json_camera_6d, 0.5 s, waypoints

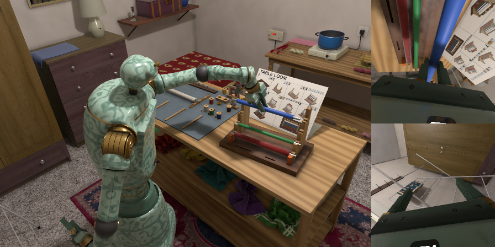R -558 467 1342, -77 -59 25, -2 41 91, 110. L 386 -78 1400, 52 68 51, 56 -73 40, 21. Base. Camera 1767, -7 -83 -56
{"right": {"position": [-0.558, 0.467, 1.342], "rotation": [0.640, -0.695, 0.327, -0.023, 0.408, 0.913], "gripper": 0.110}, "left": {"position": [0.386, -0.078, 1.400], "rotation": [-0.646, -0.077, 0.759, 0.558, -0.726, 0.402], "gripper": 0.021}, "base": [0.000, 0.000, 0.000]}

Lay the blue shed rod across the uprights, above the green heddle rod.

{"right": {"position": [-0.558, 0.467, 1.342], "rotation": [0.640, -0.695, 0.327, -0.023, 0.408, 0.913], "gripper": 0.110}, "left": {"position": [0.416, -0.040, 1.412], "rotation": [-0.646, -0.071, 0.760, 0.551, -0.733, 0.399], "gripper": 0.000}, "base": [0.000, 0.000, 0.000]}
